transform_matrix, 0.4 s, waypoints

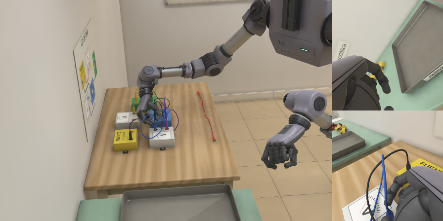R 512 -370 76, -30 64 -71, 95 26 -17, 7, tips 16 30 109, 22 61 110, 5 43 72, -11 40 64, -27 38 58. L 463 361 208, 20 38 -90, -96 24 -11, 10, tips 15 -29 108, 22 -64 110, 5 -43 74, -11 -40 66, -27 -38 59. Base. Camera 1241 1140 918, -42 -80 -42, -87 48 -6
right matrix: -0.073 0.950 -0.302 0.512 0.724 0.259 0.640 -0.370 0.686 -0.172 -0.707 0.076; gripper: 0.007; thumb: 0.016 0.030 0.109; index: 0.022 0.061 0.110; middle: 0.005 0.043 0.072; ring: -0.011 0.040 0.064; little: -0.027 0.038 0.058
left matrix: -0.176 -0.963 0.205 0.463 -0.890 0.244 0.385 0.361 -0.420 -0.115 -0.900 0.208; gripper: 0.010; thumb: 0.015 -0.029 0.108; index: 0.022 -0.064 0.110; middle: 0.005 -0.043 0.074; ring: -0.011 -0.040 0.066; little: -0.027 -0.038 0.059
base: 0.000 0.000 0.000

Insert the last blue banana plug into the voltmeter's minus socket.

right matrix: -0.146 0.941 -0.307 0.512 0.763 0.304 0.570 -0.370 0.629 -0.151 -0.762 0.081; gripper: 0.000; thumb: 0.016 0.036 0.109; index: 0.021 0.053 0.110; middle: 0.005 0.043 0.074; ring: -0.012 0.040 0.066; little: -0.027 0.038 0.060
left matrix: -0.175 -0.963 0.205 0.463 -0.890 0.244 0.384 0.361 -0.420 -0.115 -0.900 0.208; thumb: 0.015 -0.028 0.108; index: 0.022 -0.065 0.109; little: -0.027 -0.038 0.060
